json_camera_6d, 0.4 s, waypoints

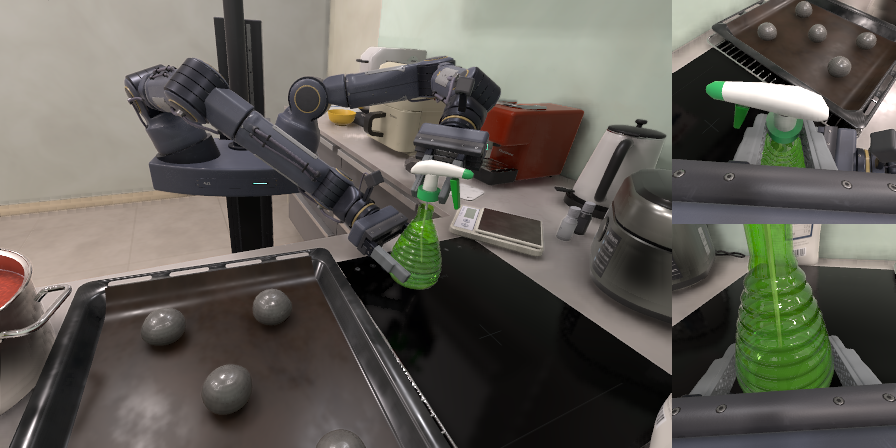R 144 69 606, 67 62 -41, -69 31 -66, 86. L 151 -52 551, -45 83 -33, -85 -27 46, 34. Camera 375, 6 -88 -48
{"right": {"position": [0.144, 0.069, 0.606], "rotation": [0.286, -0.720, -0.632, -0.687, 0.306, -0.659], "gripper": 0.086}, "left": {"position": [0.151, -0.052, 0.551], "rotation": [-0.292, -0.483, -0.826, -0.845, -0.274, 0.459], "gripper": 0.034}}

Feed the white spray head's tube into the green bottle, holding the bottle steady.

{"right": {"position": [0.144, 0.070, 0.606], "rotation": [0.289, -0.720, -0.631, -0.687, 0.303, -0.661], "gripper": 0.084}, "left": {"position": [0.150, -0.038, 0.559], "rotation": [-0.292, -0.474, -0.831, -0.845, -0.279, 0.456], "gripper": 0.027}}
